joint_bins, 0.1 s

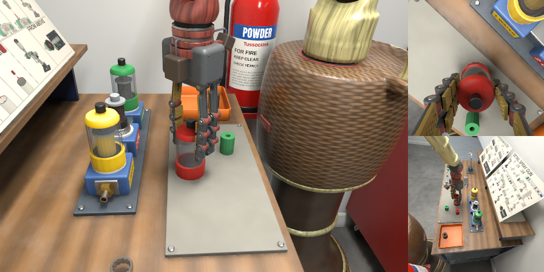R joints -26 9 37 102 0 32 -8, 466 215 938, 0 0 -100, 56 -83 0, 52. Torso joints 267. Camera 580 672 1242, -25 -81 -53, -96 27 3

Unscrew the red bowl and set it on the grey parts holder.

128 128 128 128 128 128 128 129 128
